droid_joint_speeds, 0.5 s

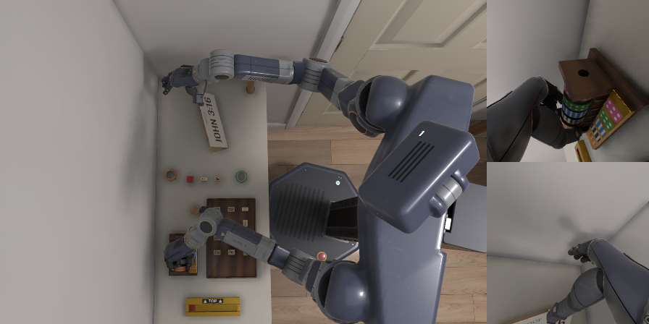R joints 41 45 -52 86 34 -73 28, 602 -212 191, 3 26 -97, 99 -11 0, 96, tips 15 -12 123, 21 106 124, 4 106 125, -13 107 122, -28 104 102. L joints -6 12 -6 76 -56 -73 20, 494 312 43, -19 72 -66, -97 -25 0, 23, tips 16 -20 125, 15 -72 125, 7 -44 66, -10 -42 59, -22 -40 54. Torso joints 659. Base. Camera 322 128 1405, 4 -15 -99, -97 -24 0

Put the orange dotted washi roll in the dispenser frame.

[0.00, 0.00, 0.00, 0.00, 0.00, 0.00, 0.00, 0.00, 0.000, 0.000, 0.000, 0.000, 0.000, 0.000, 0.000, 0.000, 0.000, 0.000, 0.000, 0.000, 0.000, 0.000, 0.000, 0.00, 0.00, 0.00, -0.01, 0.00, 0.01, 0.01, 0.67, -0.001, 0.020, 0.000, 0.000, -0.021, 0.001, 0.000, 0.001, 0.002, 0.000, 0.000, 0.003, 0.000, 0.000, -0.002, 0.000, 0.000, 0.000, 0.000]
